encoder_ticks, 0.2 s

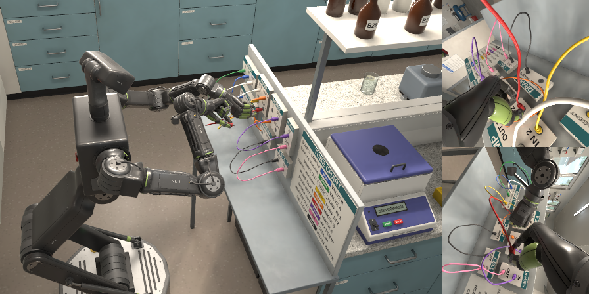R joints 74 9 -49 119 28 -108 -14, 487 -9 275, 70 -37 -61, 45 89 -2, 2, tips 15 35 124, 16 58 125, 7 45 63, -10 43 56, -22 41 51. L joints 55 30 -34 104 45 -63 -81, 636 126 218, 96 10 -25, -2 95 31, 10, tips 15 -29 124, 15 -64 126, 6 -43 74, -10 -40 66, -21 -39 59. Torso joints 370. Base. Camera 2 -1329 1373, 25 71 -66, 96 -27 7
2894,2149,1491,3397,2362,815,1894,2,15,35,124,16,58,125,7,45,63,-10,43,56,-22,41,51,2675,2387,1656,3227,2562,1331,1122,10,15,-29,124,15,-64,126,6,-43,74,-10,-40,66,-21,-39,59,370,0,0,2048

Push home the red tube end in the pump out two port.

2894,2149,1491,3397,2362,815,1894,0,17,47,120,18,46,121,7,45,63,-11,43,56,-21,41,51,2679,2381,1653,3215,2561,1336,1118,3,15,-34,124,15,-59,126,6,-44,74,-10,-40,66,-21,-39,59,370,0,0,2048
